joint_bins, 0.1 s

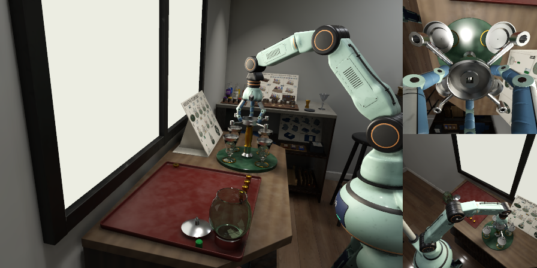R joints 33 32 79 3 65 -7, 479 -313 216, 0 0 -100, 88 -47 0, 84, tips 0 -50 146, 43 24 146, -44 25 147. Torso joints 315. Base. Camera 352 1048 562, 25 -92 -31, -96 -27 4

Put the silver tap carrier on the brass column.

128 128 128 128 127 128 124 128 128 128 128 128 128 128 128 128 128 128 128 128
